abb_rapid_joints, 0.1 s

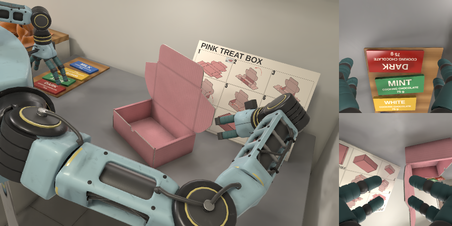R joints 68 56 -57 81 114 -74 -146, 572 -218 170, 19 71 -68, -96 27 0, 37, tips 19 -26 111, 19 26 111, -19 27 111, -19 -26 110. L joints 73 113 -83 124 90 -79 -51, 293 469 63, 0 0 -100, -46 89 0, 112, tips 19 75 126, 19 -75 126, -19 -75 126, -19 75 126. Torso joints 587. Base. Camera -2 -638 633, 54 65 -54, 81 -58 11
T_ROB_R: MoveAbsJ [68.1,55.7,-57.1,80.6,113.8,-74.2,-146.1], vmax, fine, tool0;
T_ROB_R: g_MoveTo 36.6;
T_ROB_R: Set_thumb [18.6,-26.3,110.6];
T_ROB_R: Set_index [18.6,26.4,110.7];
T_ROB_R: Set_middle [-18.6,26.9,111.2];
T_ROB_R: Set_ring [-18.6,-26.0,110.3];
T_ROB_L: MoveAbsJ [73.0,113.3,-83.3,124.2,90.3,-78.6,-51.4], vmax, fine, tool0;
T_ROB_L: g_MoveTo 111.7;
T_ROB_L: Set_thumb [18.5,74.7,125.6];
T_ROB_L: Set_index [18.6,-75.0,125.7];
T_ROB_L: Set_middle [-18.6,-74.9,126.2];
T_ROB_L: Set_ring [-18.6,75.0,126.2];
Set_torso [587.0];
Set_base [0.0,0.0,0.0];

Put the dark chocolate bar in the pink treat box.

T_ROB_R: MoveAbsJ [68.2,55.7,-57.2,80.6,113.8,-74.2,-146.1], vmax, fine, tool0;
T_ROB_R: g_MoveTo 36.3;
T_ROB_R: Set_thumb [18.6,-26.2,110.5];
T_ROB_R: Set_index [18.6,26.6,111.0];
T_ROB_R: Set_middle [-18.6,26.8,111.1];
T_ROB_R: Set_ring [-18.6,-26.6,110.4];
T_ROB_L: MoveAbsJ [72.9,113.1,-83.7,124.1,89.9,-78.3,-51.3], vmax, fine, tool0;
T_ROB_L: Set_index [18.6,-75.1,126.2];
T_ROB_L: Set_middle [-18.6,-75.2,126.0];
T_ROB_L: Set_ring [-18.6,75.3,126.0];
Set_base [0.0,0.1,0.0];
